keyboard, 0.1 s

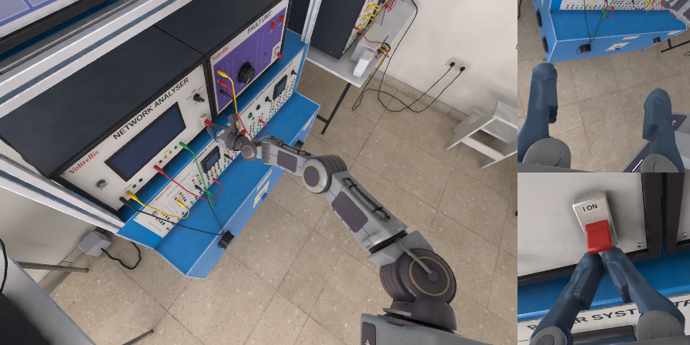R -114 672 489, -80 18 57, 58 0 81, 0. L -61 286 -266, -18 68 71, 85 -25 46, 72. Base. Camera 726, 7 90 43, 100 -7 0

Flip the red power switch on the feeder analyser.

R> r1
